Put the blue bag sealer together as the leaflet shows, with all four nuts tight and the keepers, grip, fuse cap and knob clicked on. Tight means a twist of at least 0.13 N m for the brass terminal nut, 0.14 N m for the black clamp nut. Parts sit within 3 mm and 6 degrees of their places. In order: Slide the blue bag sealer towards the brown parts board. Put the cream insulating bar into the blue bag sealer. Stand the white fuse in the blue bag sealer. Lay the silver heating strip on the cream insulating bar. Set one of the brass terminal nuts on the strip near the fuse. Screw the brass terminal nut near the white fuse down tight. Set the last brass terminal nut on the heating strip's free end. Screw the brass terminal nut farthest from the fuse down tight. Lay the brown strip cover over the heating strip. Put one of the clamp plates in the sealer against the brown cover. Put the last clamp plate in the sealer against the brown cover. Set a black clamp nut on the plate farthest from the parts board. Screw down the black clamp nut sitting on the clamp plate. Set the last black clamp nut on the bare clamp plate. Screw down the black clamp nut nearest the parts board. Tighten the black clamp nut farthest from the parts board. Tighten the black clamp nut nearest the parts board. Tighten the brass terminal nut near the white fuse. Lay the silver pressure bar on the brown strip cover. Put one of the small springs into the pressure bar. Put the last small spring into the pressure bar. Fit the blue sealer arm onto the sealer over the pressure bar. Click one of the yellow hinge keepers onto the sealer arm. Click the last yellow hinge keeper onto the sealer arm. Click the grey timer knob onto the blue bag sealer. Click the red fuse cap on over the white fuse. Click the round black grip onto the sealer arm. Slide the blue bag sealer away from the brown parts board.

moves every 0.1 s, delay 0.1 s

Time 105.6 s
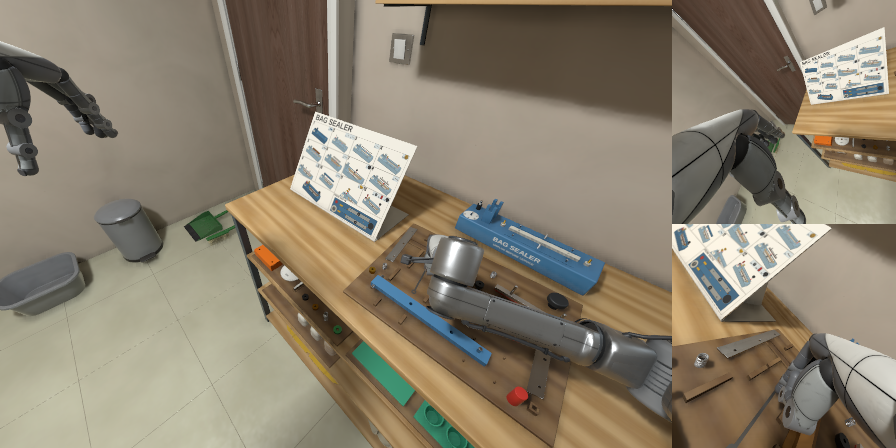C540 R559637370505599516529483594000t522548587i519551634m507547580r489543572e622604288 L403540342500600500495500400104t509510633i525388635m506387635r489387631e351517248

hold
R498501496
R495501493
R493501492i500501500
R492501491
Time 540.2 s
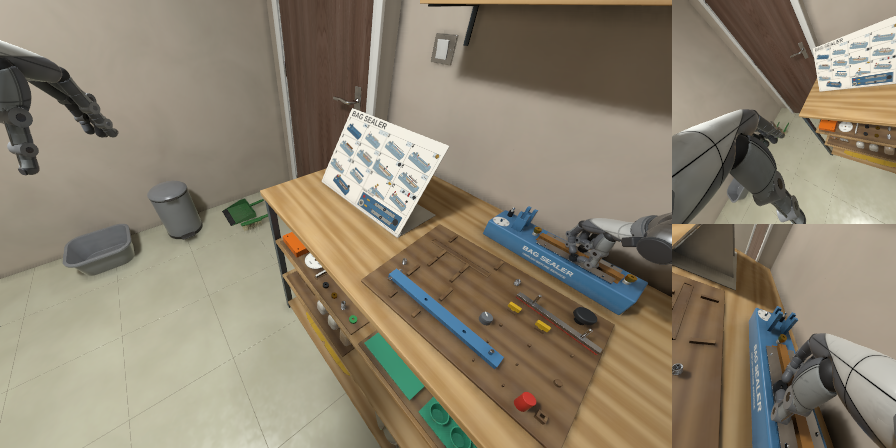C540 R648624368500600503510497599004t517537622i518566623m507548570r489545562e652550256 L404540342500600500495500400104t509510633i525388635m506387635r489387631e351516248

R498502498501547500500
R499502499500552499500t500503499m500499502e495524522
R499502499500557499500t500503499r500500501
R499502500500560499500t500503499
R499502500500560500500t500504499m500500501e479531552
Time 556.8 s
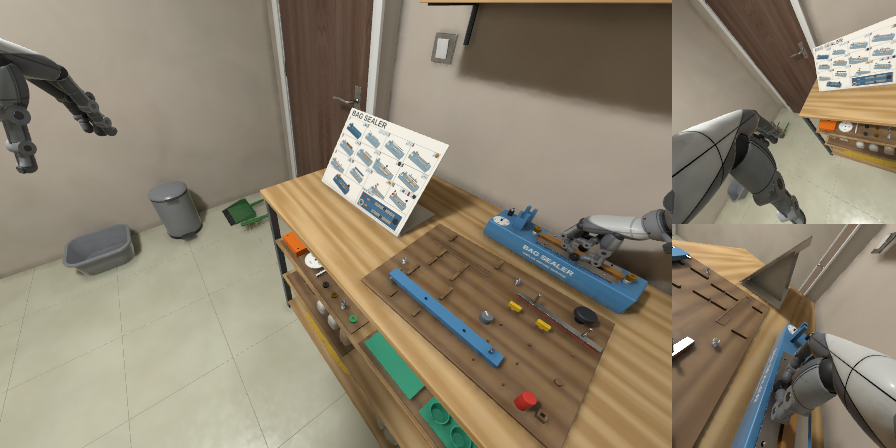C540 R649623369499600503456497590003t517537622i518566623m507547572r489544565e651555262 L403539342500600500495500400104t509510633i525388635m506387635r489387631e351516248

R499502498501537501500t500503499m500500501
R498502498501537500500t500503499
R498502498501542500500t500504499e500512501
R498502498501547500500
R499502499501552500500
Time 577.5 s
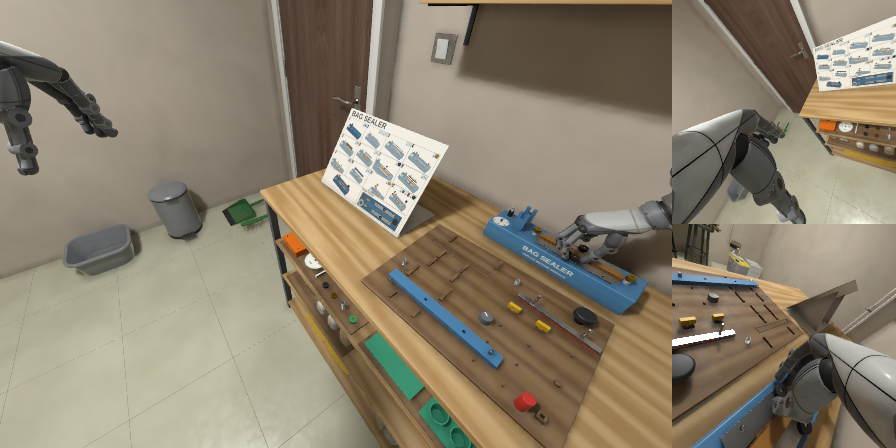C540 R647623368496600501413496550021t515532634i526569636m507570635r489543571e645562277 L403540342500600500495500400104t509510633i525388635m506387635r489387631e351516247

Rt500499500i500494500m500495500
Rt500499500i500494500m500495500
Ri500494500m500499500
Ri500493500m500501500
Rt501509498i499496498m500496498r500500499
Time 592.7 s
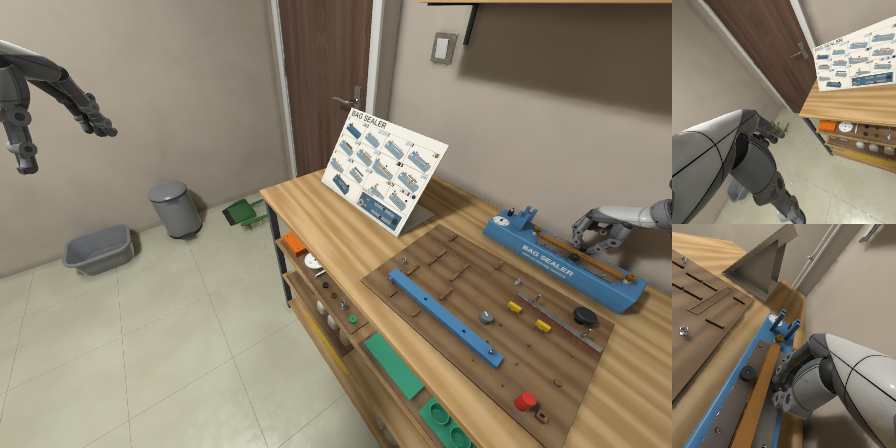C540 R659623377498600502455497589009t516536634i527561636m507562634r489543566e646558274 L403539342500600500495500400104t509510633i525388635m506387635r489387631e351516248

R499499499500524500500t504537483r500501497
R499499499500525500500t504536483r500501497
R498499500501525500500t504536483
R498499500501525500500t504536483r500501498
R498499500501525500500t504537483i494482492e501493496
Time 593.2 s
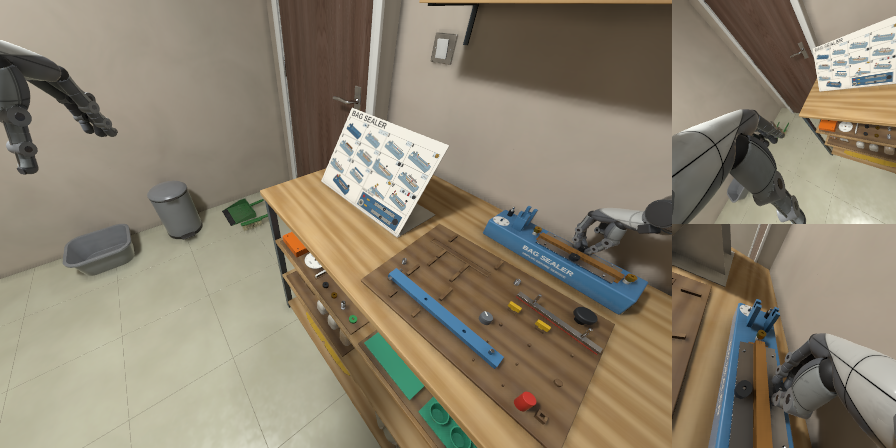C540 R659623377500600503500497600009t516536634i528561636m507563635r489545561e649551265 L403539342500600500495500400104t509510633i525388635m506387635r489387631e351516248

R498499500501523500500t505537483r500502499
R499499500501517499500t505537483
R499500500501509500500t505536483m498482491
Rt505536483
Rt505536483m498481490
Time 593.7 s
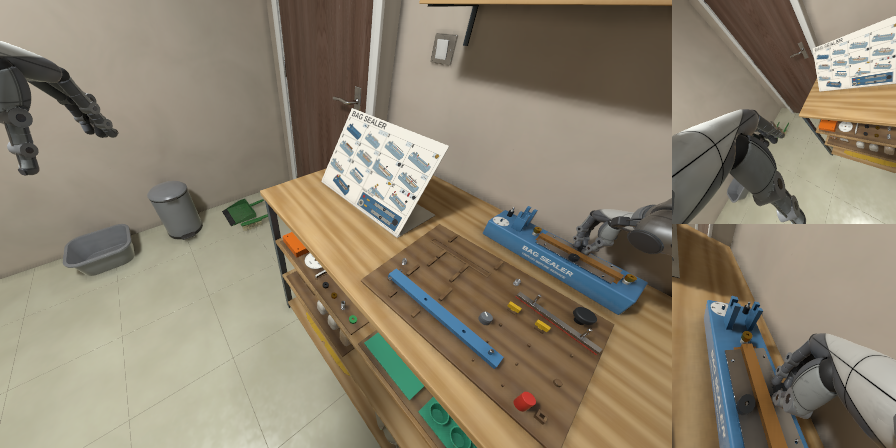C540 R659623377501600503522497597009t516537634i528560635m507565635r489547560e650551264 L403540342500600500495500400104t509510633i525388635m506387635r489387631e351516248

Rt504535483
Rt502520493i496490496m500489495
Rt500502500i500499500m501499500
Rt500499500i500500499m501501500
R499500500500501500500t500499500i500500499
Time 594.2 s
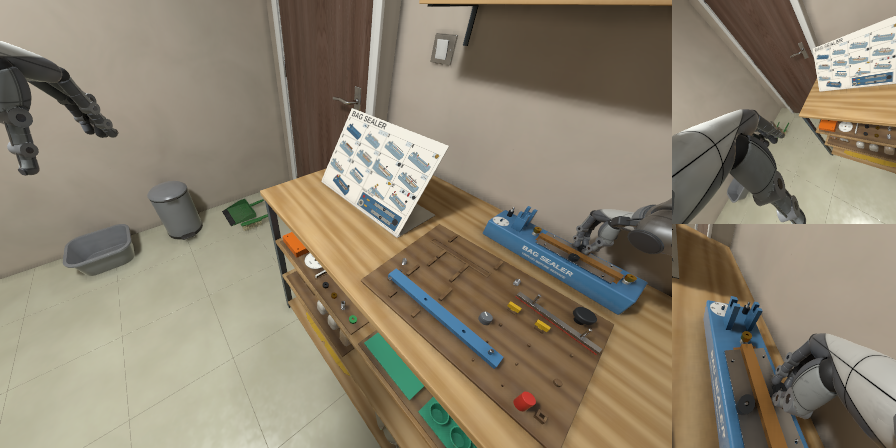C540 R659623377500600503522497597011t516536634i528561636m506565636r489547560e650551264 L403540342500600500495500400104t509510633i525388635m506387635r489387631e351516248

R499501500500494500500i499500500m500501500
R499501500500483500500t500499500i499500500m500501500
R500501499500473500500t499496500i500504500m500505500
R501500500500468500500t499493499i500510499m500507499r500498505
R501499500500465499500i498509500m500505500e495519516 Le499503503
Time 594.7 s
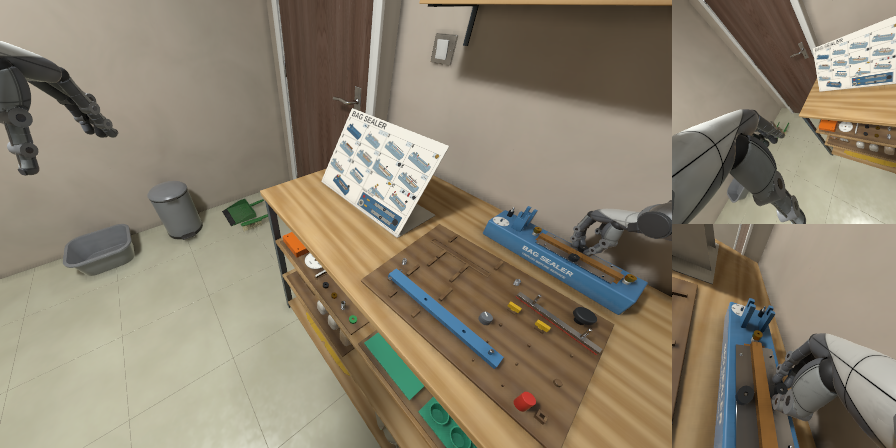C540 R659623377500600503490497599021t515532634i528567635m507571635r489546562e649551267 L403540342500600500495500400104t509510633i525388635m506387635r489387631e351516248

R500499500501465500500i498505500m500501500r500499506
R500499499501467501500t500500501r500499506
R500499499500477501500t500501501i499499500
R499499499r500499503
Rt500501500
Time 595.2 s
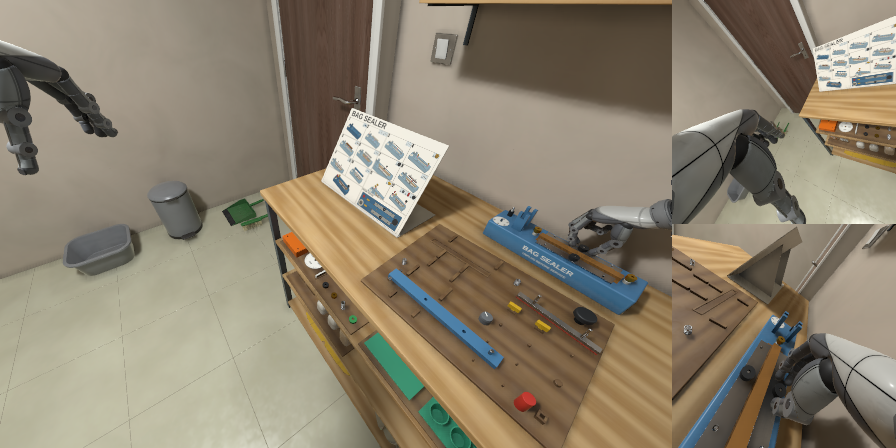C540 R659623377498600503447496585026t515529634i526571635m507572635r489544570e646559275 L403540342500600500495500400104t509510633i525388635m506387635r489387631e351516248

hold
Rt500502500i500499500m500499500
Rt501505500i500495500m500495500
hold
Rt501505500i500495500m500495500
Rt500500499i500495500m500495500
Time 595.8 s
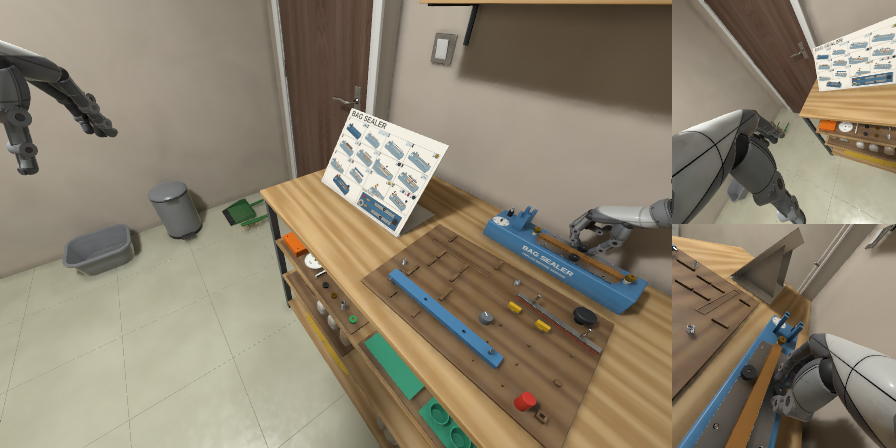C540 R659623377498600503447497585018t515532635i525566635m507567635r489544571e646559276 L403539342500600500495500400104t509510633i525388635m506387635r489387631e351516248

Rt500499500i500495500m500495500
Ri500495500m500495500
Rt501513497i499496498m500496498r500500499
Rt503527491i498490496m500491495r500500497
Rt505538483i497485493m499486491
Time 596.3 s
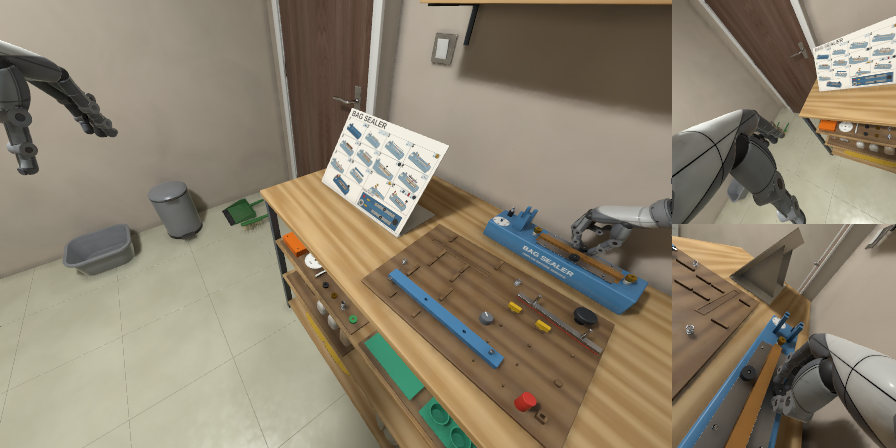C540 R659623377498600503447497585013t516533634i526562635m507562635r489544570e646559275 L403540342500600500495500400104t509510633i525388635m506387635r489387631e351516248

Rt504536484i497484493m499485492r500500497
R499499499500506500500t504535485i496482493m499484492r500500497
R499499499500514500500t504534485i496482492r500500497
R499499499500520500500t504534485r500500497
R499499499501523500500t504534484r500501497
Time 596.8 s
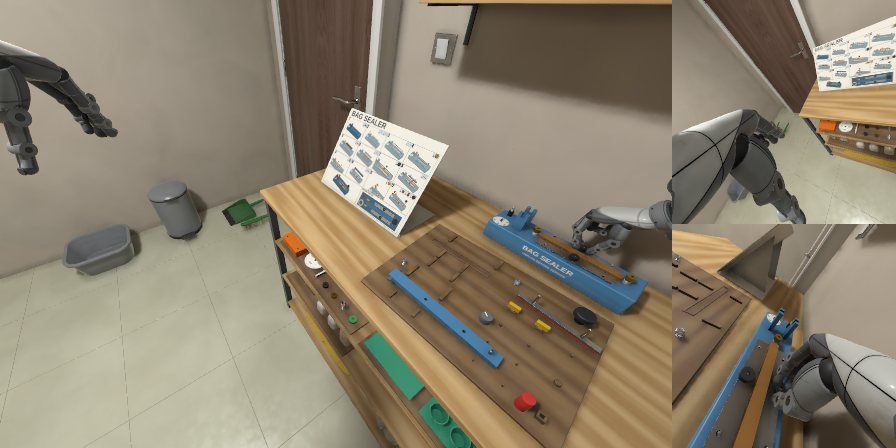C540 R659623377498600502463497593009t516536634i527561635m506561634r489544565e648557271 L403540342500600500495500400104t509510633i525388635m506387635r489387631e351516248

R498499499501524499500t504534485r500501497
R498499499501525499500t504534485
R499499499500525500500t504534485i495484493r500501498
R499499499500525500500t504534485
R499499500501523500500t504534484m499483491r500502499
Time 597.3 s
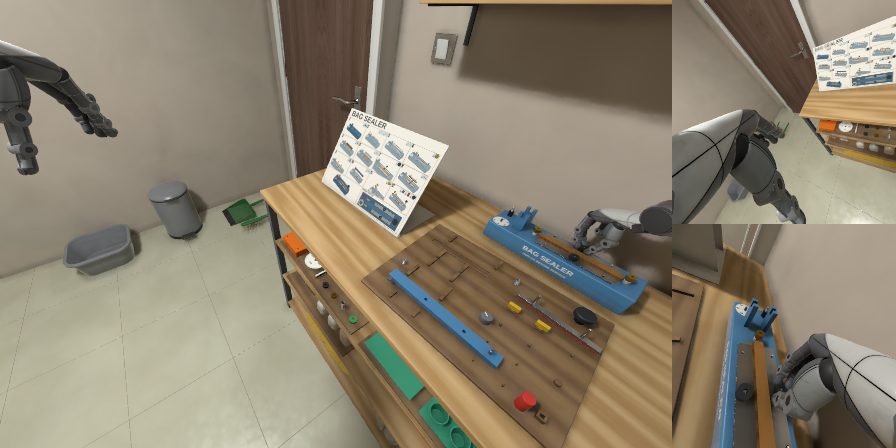C540 R659623377500600503501497600010t516536634i526560635m507563635r489545561e649552266 L403540342500600500495500400104t509510633i525388635m506387635r489387631e351516248

R501499500501520500500t504534484i497486494m499481490
R501499499501513500500t504534485i497487494
Rt503533485
Rt503533485m495479489
R500500500t504533485
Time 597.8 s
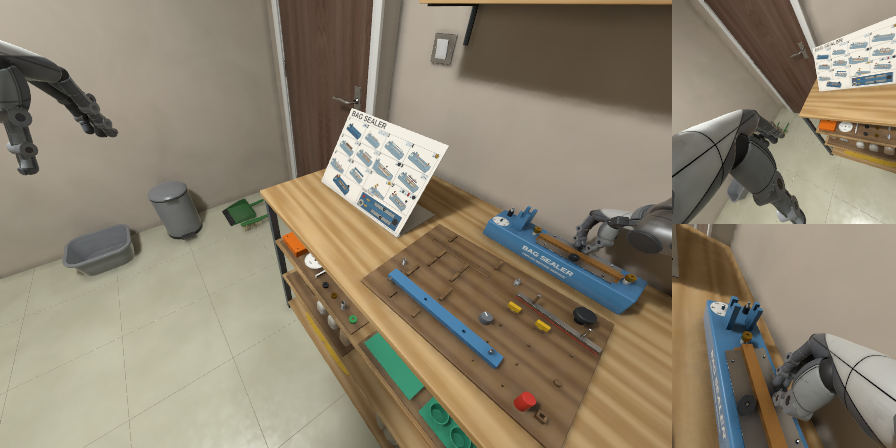C540 R659623377501600503522497597009t516537633i527559634m511565636r489547560e650552264 L403540342500600500495500400104t509510633i525388635m506387635r489387631e351516248

Rt503526489i496489495m495482491
Rt501511497i498496499m498493498
Rt500499500i500501500m501500500
Rm501501500
Ri500500499m501501499
Rt500499500
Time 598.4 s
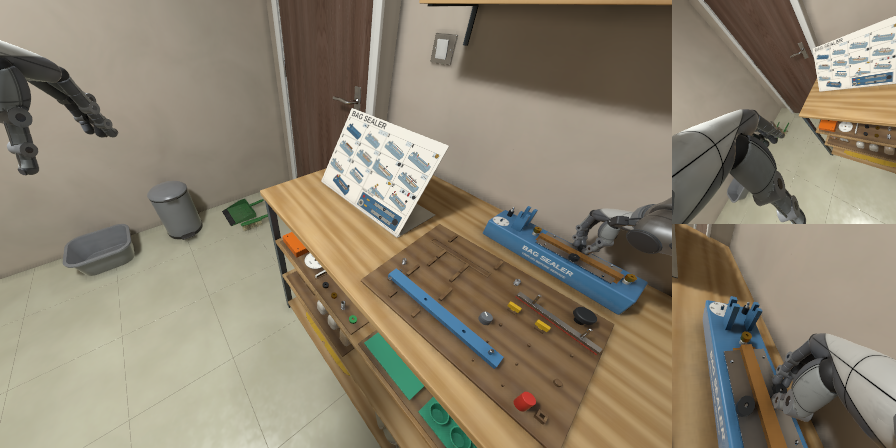C540 R659622377501600503523496597013t516535634i528561635m511566636r489547560e650552264 L403540342500600500495500400104t509510633i525388635m506387635r489387631e351516248

R499500499500501500500t500498500i500502500m501503500
Rt499494500i499508500m499506500r500499503
Rt499492500i499510500m498505500r500498506
Rt499492501i499507500m497502500r500497507
Rt498491502i499502501m497500500r500498506
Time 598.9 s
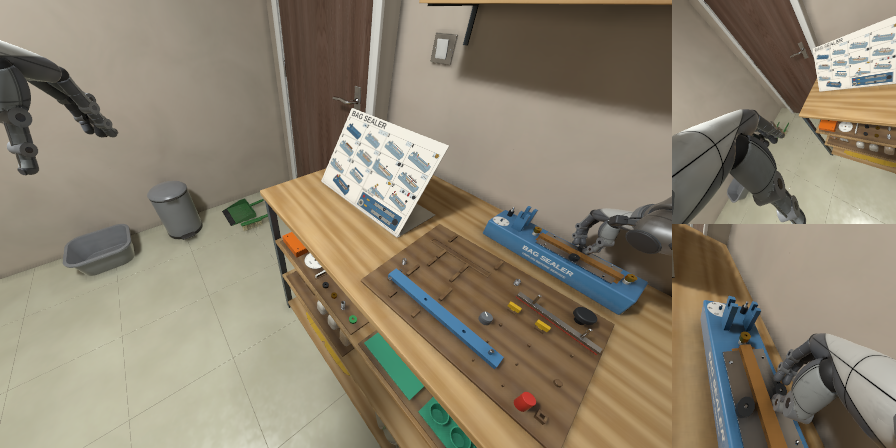C540 R659623377501600503524497597020t516534633i527569635m510572635r489545564e650552264 L403540342500600500495500400104t509510633i525388635m506387635r489387631e351516248

Rm498499500r500499504
Rt498490502r500500503
hold
Rt498489502
R498493497t498489502
R498485497500499500500t498488502
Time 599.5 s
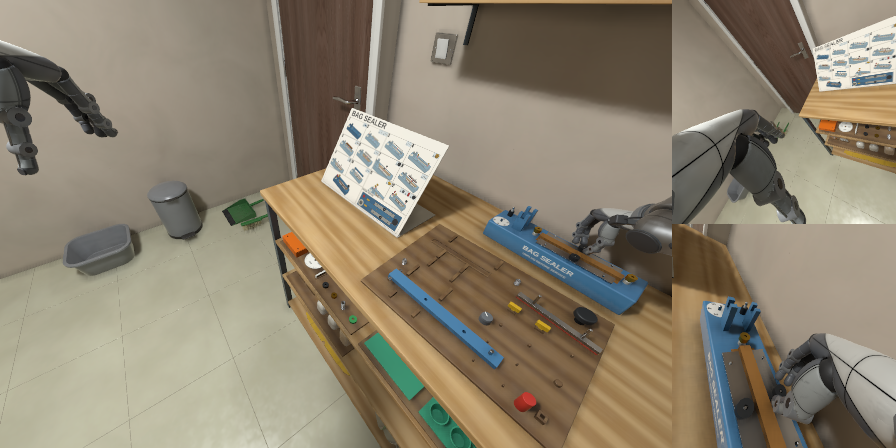C540 R659622377501600504524496597022t516532633i526571636m507571635r489544571e650552264 L403540342500600500495500400104t509510633i525388635m506387635r489387631e351516248

R496481496500492500500
R494483496500485500500t500501500
R494489495500481500500t501507499
R494493495500480501500t501508499
R494496495500480501500
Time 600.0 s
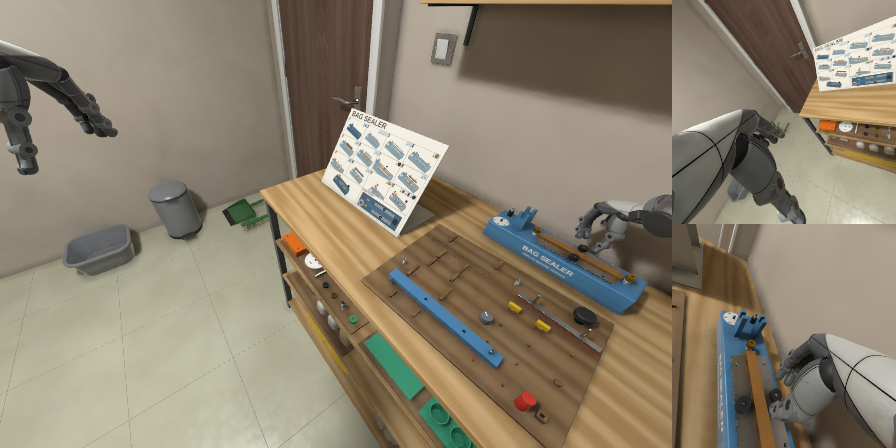C540 R657616376501600504507496600030t514525635i526571636m507571635r489544571e650548262 L403540342500600500495500400104t509510633i525388635m506387635r489387631e351516248

R494497495500480500500
R494498494500480500500
R493498495500480501500
R493498495500480501500e498505511
R494499495500480500500
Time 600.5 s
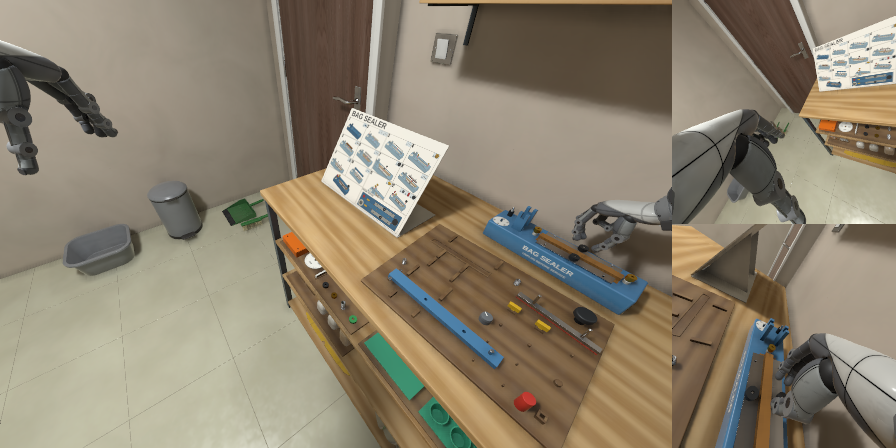C540 R654615373499600504471496596025t515530634i526571636m507571635r489544571e650548263 L403540342500600500495500400104t509510633i525388635m506387635r489387631e351516248

R494500495500480500500
R494501494499479500500
R494501495499480500500
R494501495500480500500
R493502495500480500500
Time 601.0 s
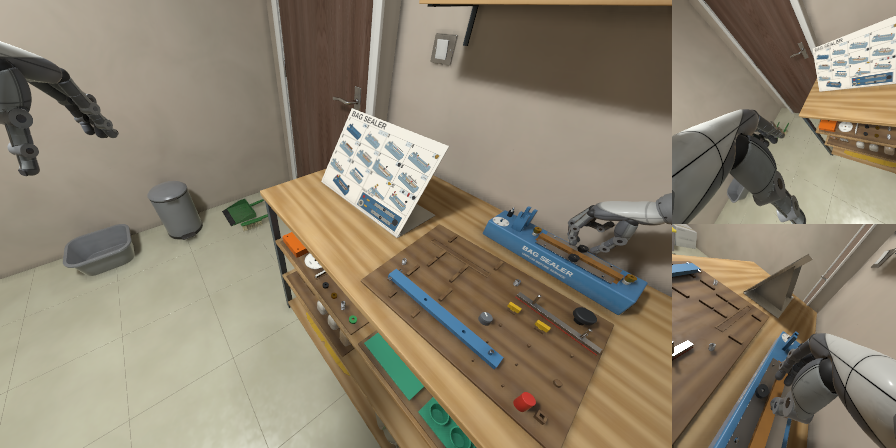C540 R651616371497600503439496579025t515530634i526571636m507571635r489544571e648552268 L403540342500600500495500400104t509510633i525388635m506387635r489387631e351516248

R494503494499480500500
R494505495499482500500
R495506496499484500500
R497505497500490500500
hold
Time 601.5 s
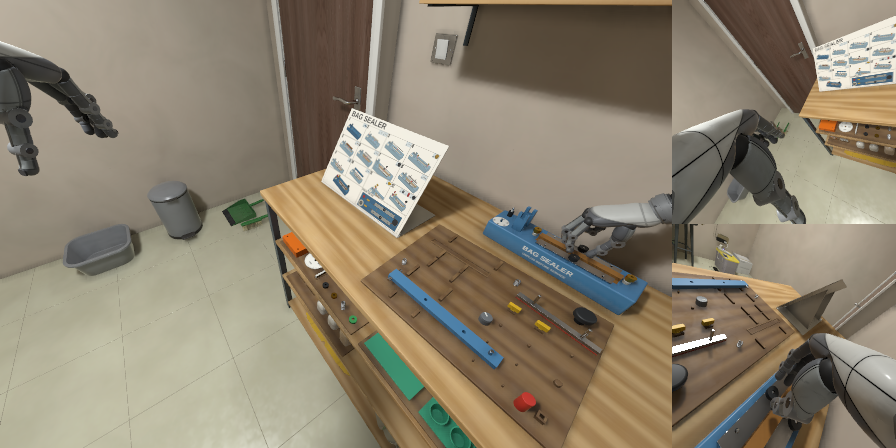C540 R648618369496600502416496554025t515530634i526571636m507571635r489544571e645558276 L403540342500600500495500400104t509510633i525388635m506387635r489387631e351516247

hold
R499498499
hold
hold
R499503499500499500500
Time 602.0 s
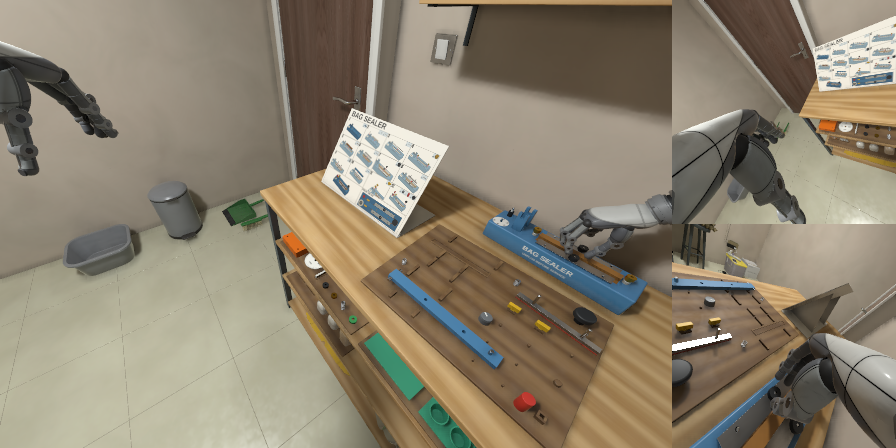C540 R648619369496600502414496551025t515530634i526571636m507571635r489544571e645558277 L403540342500600500495500400104t509510633i525388635m506387635r489387631e351516247

R498507498500498500500
R499509498
R499508499
hold
R500501499500500499500
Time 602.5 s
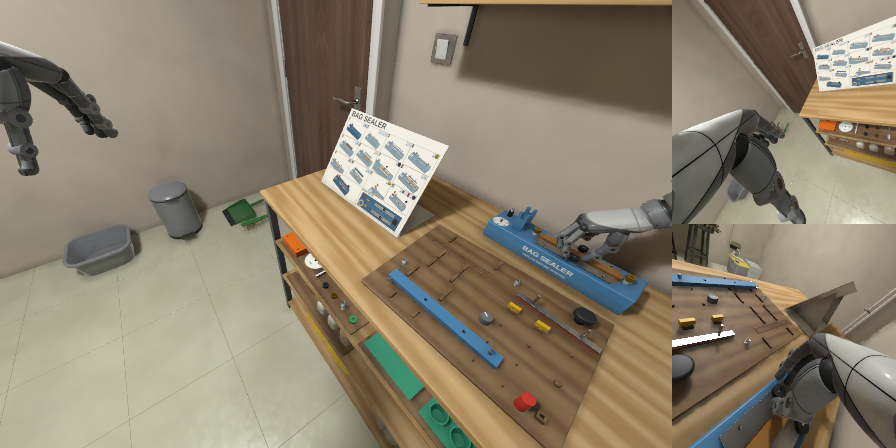C540 R647623369496600502413496550025t515530634i526571636m507571635r489544571e644561278 L403540342500600500495500400104t509510633i525388635m506387635r489387631e351516247

R500499498
hold
hold
Rt500501500i500497500m500498500
Rt501504500i500494500m500495500
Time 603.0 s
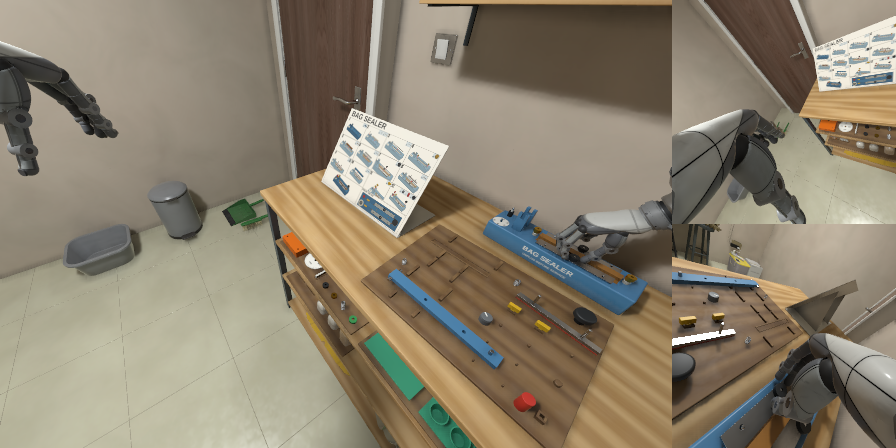C540 R647623368497600502413496550024t515530634i526570636m507571635r489544571e645560277 L403540342500600500495500400104t509510633i525388635m506387635r489387631e351516247

Ri500494500m500495500
Rt501505500i500494500m500494500
Rt500499500i500494500m500494500
Rt500499500i500494500m500499500
Rt501508498i499496498m499496498
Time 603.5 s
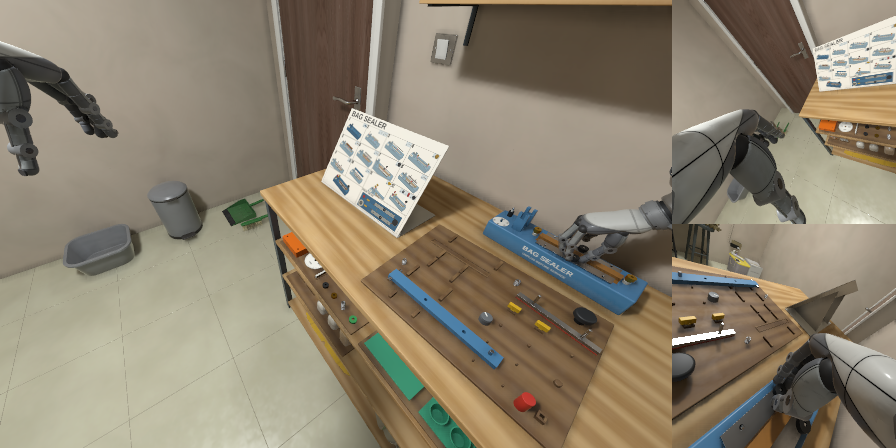C540 R647623369497600502413496550015t515532635i526562636m507564636r489544571e645560277 L403540342500600500495500400104t509510633i525388635m506387635r489387631e351516247

Rt503523493i497491496m499490495r500500498
Rt503529490i497489495m499487494r500500497
Rt503527490i497488495r500500497
Rt503526490i497487495r500500497
R499498499500504500500t502525490r500500497e501495498
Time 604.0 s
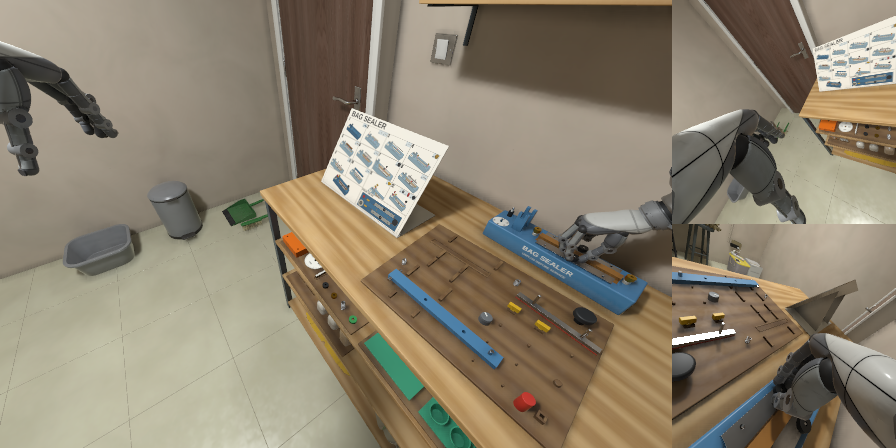C540 R647623368497600502413496550011t516536634i525562636m507564635r489544568e645560277 L403540342500600500495500400104t509510633i525388635m506387635r489387631e351516247

R499498499500508500500t502525490r500500497 Le499505505
R499498498500513500500t502525491r500501497
R499498498500516500500t502526490i498486494r500501497
R499498499500517500500t502527489i498485494m499486493r500501497
R499498499501516500500t503531487i497484494m499484492
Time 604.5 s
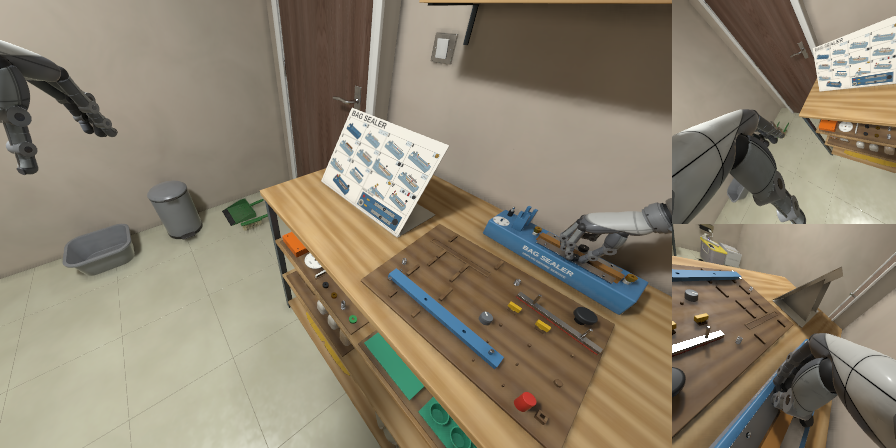C540 R647622368497600502425497566010t516536634i526561635m507564635r489545563e647557272 L403539342500600500495500400104t509510633i525388635m506387635r489387631e351516248

R498498499501510500500t503534484i496484493m499483491r500501498
Rt503534484
Rt503534484r499501499
R498498499t503534485
R498498499500502500500t503534485i494484493r500501500
R498498499500507500500t503534484
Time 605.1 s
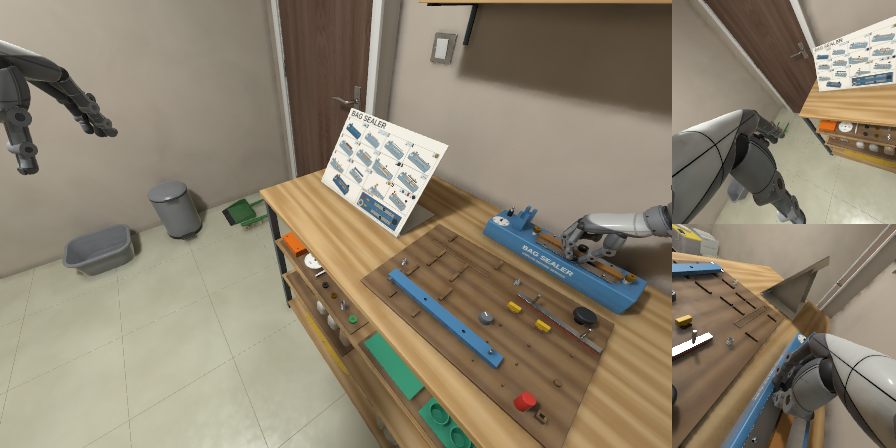C540 R647623368497600502433496574008t516537634i528560635m505562635r489546560e649555267 L403539342500600500495500400104t509510633i525388635m506387635r489387631e351516248

R498498499500513500500t503534484
R499498499500518500500t503534484i496482492e503488489
R499498499500519500500t502534484
R499498499501519500500t502534485
R499498499501517500500t502534485
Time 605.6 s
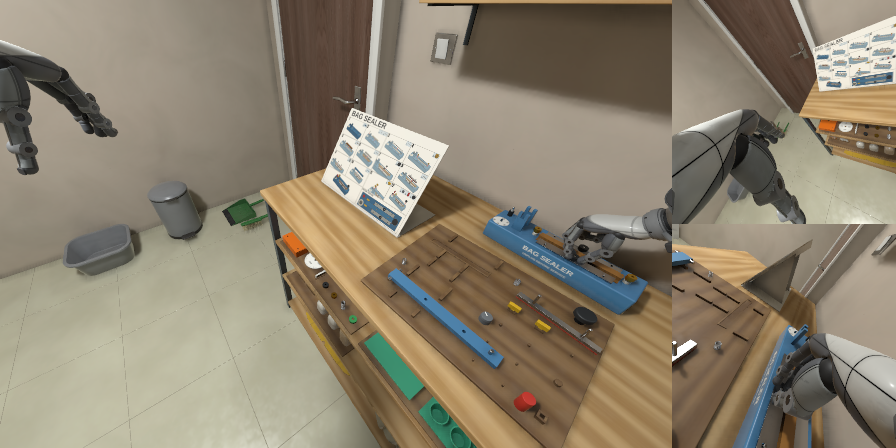C540 R647623368498600502451497587008t516537634i527560635m505563635r489547560e650551263 L403539342500600500495500400104t509510633i525388635m506387635r489387631e351516248

R499498499501511500500t502534484
Rt502534484
Rt502534484i495484492
Rt502534484m501482491
Rt501526490i497488495m501486494
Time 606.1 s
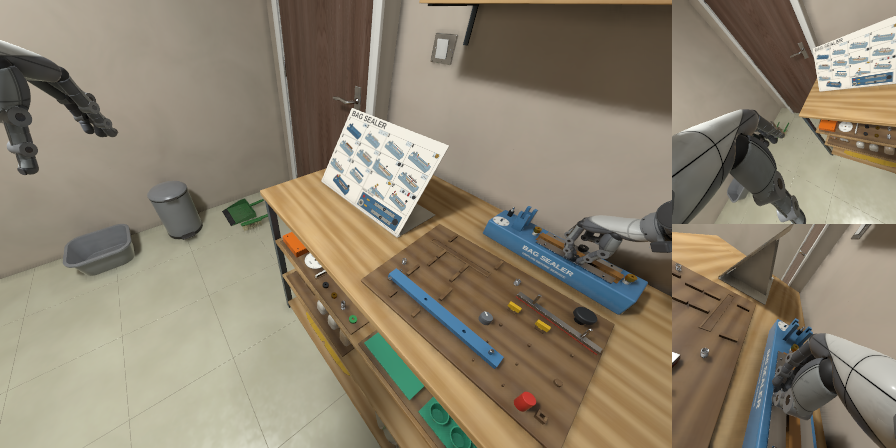C540 R647623368498600503465496594009t516536634i526559635m505564635r489547560e651548260 L403539342500600500495500400104t509510633i525388635m506387635r489387631e351516248

R500498499500500500500t500509498i500495499m499495498
Rt500500499i501500500m497499500
R499499499500499500500t500500499m498500500
R500499499500497500500t500500499i499501499m499500499
R501499499500487500500t500501500m500501499
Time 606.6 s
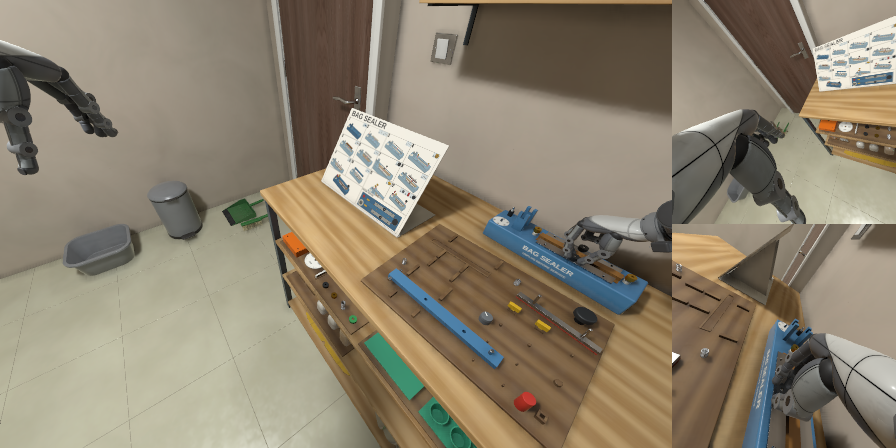C540 R647622368498600503465496594012t516534634i527561635m505565636r489547560e651548260 L403539342500600500495500400104t509510633i525388635m506387635r489387631e351516248

R501499500500475499500t500498500i500503500m500503499
R500499500500465500500t499495500i500508500m500507500r500499503
R499499500500460500500t499496500i500509500m501506500r500497506e488524539
R499499500500460501500t500499500i499506500m502502500r500497507
R498498500499465500500i499501500r500498507
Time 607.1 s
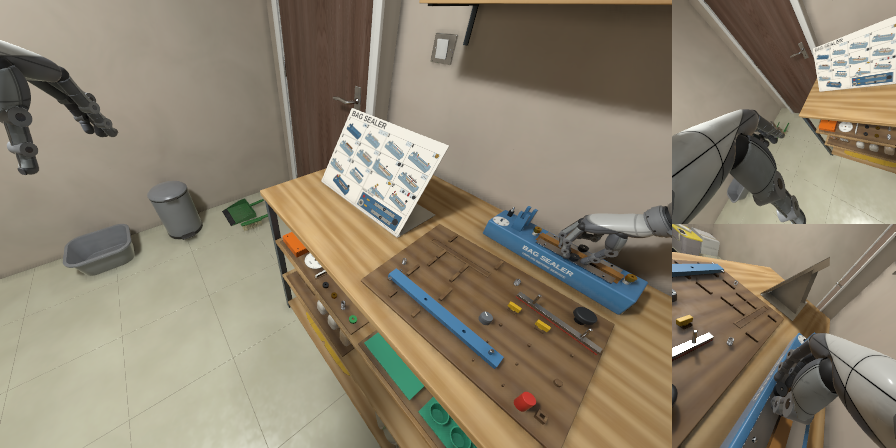C540 R647623368497600503427496568024t515530634i527569635m505571635r489545563e648556270 L403539342500600500495500400104t509510633i525388635m506387635r489387631e351516248

R498498499499478500500
Rr500500503
Rt500500501
hold
Rm500499500
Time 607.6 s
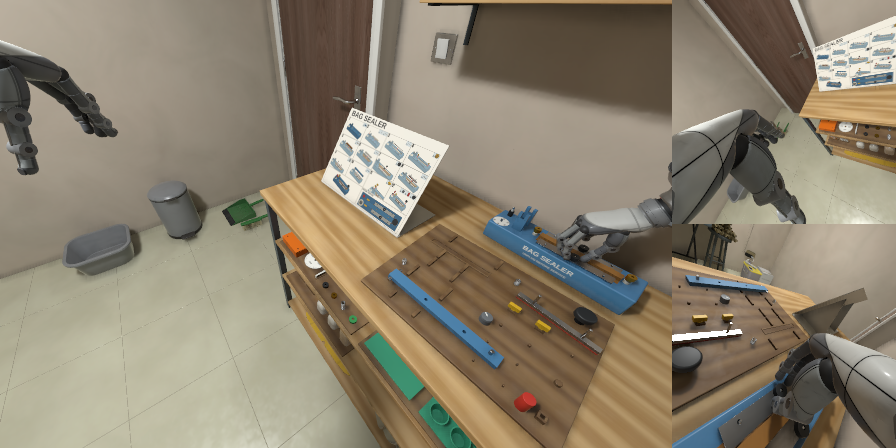C540 R647622368496600501409496541023t515531634i526570635m507571635r489543571e643561281 L404540342500600500495500400104t509510633i525388635m506387635r489387631e351516247

Rt501503500i500496500m500496500
Rt501506500
Ri500496500m500496500
Rt500500499i500496500m500496500
Rt500499499i500496500m500496500
